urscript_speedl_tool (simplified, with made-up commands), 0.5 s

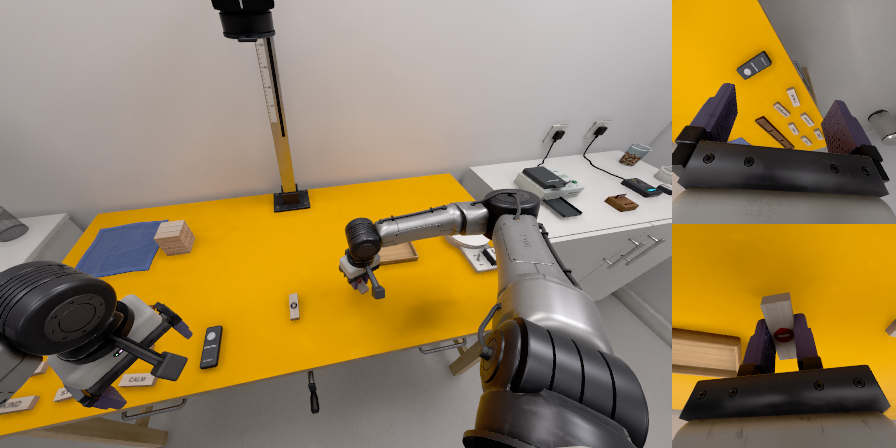R 61 590 370, 0 100 0, -86 0 -52, 23. L -279 396 112, 0 100 0, -50 0 -86, 94. Base. Camera 663, 0 71 71, 100 0 0

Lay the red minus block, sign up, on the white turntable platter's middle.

right: speedl(in_tool([0.003, -0.130, -0.042, 0.00, -0.01, 0.00]), a=5)
right: rq_move(217)
left: speedl(in_tool([0.000, 0.000, 0.000, 0.00, 0.00, 0.00]), a=5)
left: rq_move(0)
set_base([0.000, 0.000, 0.000])
